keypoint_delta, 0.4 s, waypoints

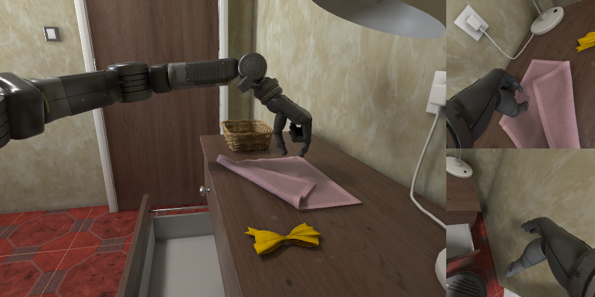R -250 -26 90, 0 100 0, 81 0 -59, 96, tips 15 -12 123, 21 106 124, 4 106 125, -13 107 122, -28 104 102. L 169 215 607, 5 100 -2, -90 6 44, 14, tips 15 -27 124, 15 -67 125, 6 -43 74, -10 -40 66, -22 -39 59. Camera 1088, 0 32 95, 100 1 0

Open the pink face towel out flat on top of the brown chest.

R500500499501500501501500501 L541503480493500506496501493t500500500i499499500m500500500r500500500l501500500
